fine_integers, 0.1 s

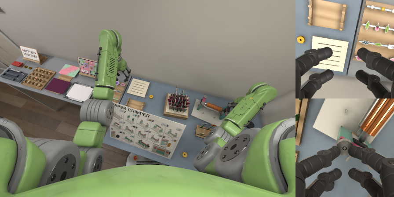R 386 -543 131, 2 -9 -100, 99 11 1, 10, tips 18 -13 147, 18 13 146, -18 13 146, -18 -13 147. L 559 157 266, 0 0 -100, 15 99 0, 34, tips 19 25 147, 18 -25 147, -18 -24 146, -18 25 147. Base. Head 0 62. Camera 98 -2 858, 47 0 -88, 0 -100 0
38575,-54250,13053,20529,22824,-792,1011,1840,-1306,14705,1842,1305,14648,-1842,1278,14645,-1842,-1278,14652,55858,15730,26552,-2435,-31319,-23,3358,1871,2454,14651,1842,-2504,14661,-1842,-2434,14648,-1842,2493,14700,0,0,0,-4,10813

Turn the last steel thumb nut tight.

39431,-53936,13040,13850,27585,-1013,1008,1781,-1310,14638,1842,1319,14645,-1842,1316,14607,-1842,-1304,14607,55891,15748,26521,-2435,-31319,-20,3325,1884,2465,14622,1842,-2492,14663,-1842,-2446,14630,-1842,2414,14690,3,8,1,-4,10813
